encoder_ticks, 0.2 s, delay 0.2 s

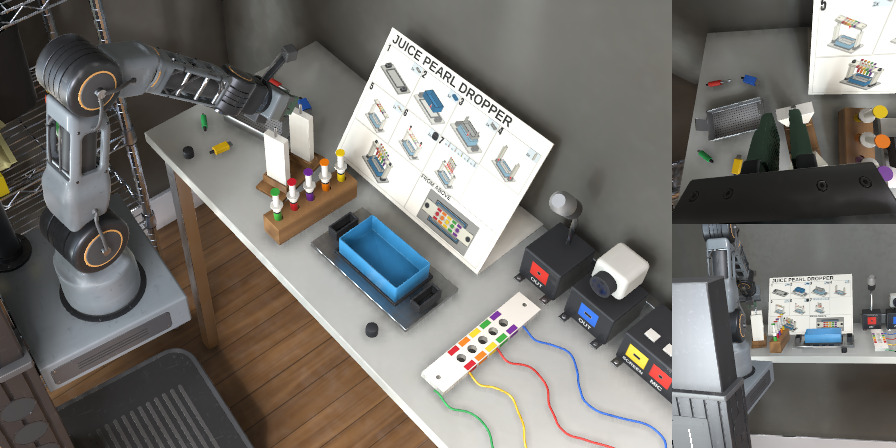R joints -11 6 128 94 4 83, 522 106 194, 70 20 -69, 28 -96 0, 15. Torso joints 517. Base. Camera -121 -1059 1471, 34 52 -78, 84 -55 0
1918,2116,3499,3113,2089,2991,15,517,0,0,2048

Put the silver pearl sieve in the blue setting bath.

1746,2177,3462,2921,1984,3285,15,517,0,0,2048
